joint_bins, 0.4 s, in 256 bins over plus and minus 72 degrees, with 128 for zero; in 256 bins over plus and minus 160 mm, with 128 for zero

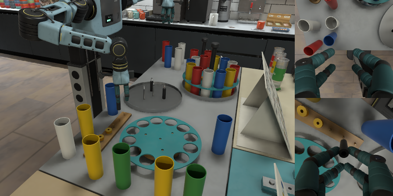R joints 53 88 -71 118 -100 74 89, 374 -385 127, 1 0 -100, -52 86 0, 12, tips 19 -14 130, 19 14 130, -19 7 128, -19 -6 128. L joints 111 77 -90 130 -73 103 -36, 350 272 332, 0 0 -100, 0 -100 0, 34, tips 19 25 131, 19 -25 131, -19 -25 131, -19 25 131. Torso joints 758. Base. Camera 782 -1092 593, -33 80 -50, 92 39 0

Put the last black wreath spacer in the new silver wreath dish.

145 109 135 138 135 154 143 0 128 126 129 128 132 129 128 132 129 128 124 129 128 128 128 128 128 128 128 78 128 128 128 128 128 128 128 128 128 128 128 128 128 128 128 128
